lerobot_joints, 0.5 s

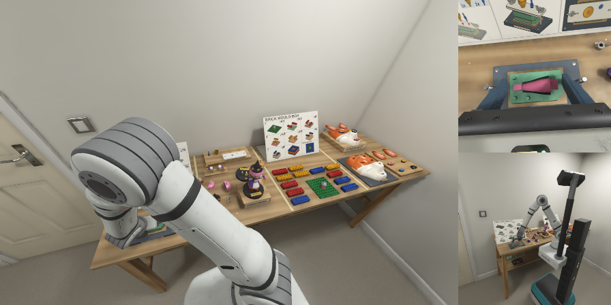R joints -54 29 127 96 -31 138, 435 318 70, 59 -6 -81, -11 -99 -1, 88. Torso joints 492. Base. Camera 4 119 715, 72 -29 -63, -37 -93 0
{"j1.pos": -53.6, "j2.pos": 29.0, "j3.pos": 127.1, "j4.pos": 95.8, "j5.pos": -30.7, "j6.pos": 137.7, "grip.pos": 80, "t1.pos": 492.0, "forward.pos": 0.0, "left.pos": 0.0, "turn_left.pos": 0.0}

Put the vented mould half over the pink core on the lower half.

{"j1.pos": -38.2, "j2.pos": 14.6, "j3.pos": 132.4, "j4.pos": 93.3, "j5.pos": -14.7, "j6.pos": 117.9, "grip.pos": 80, "t1.pos": 492.0, "forward.pos": 0.0, "left.pos": 0.0, "turn_left.pos": 0.0}
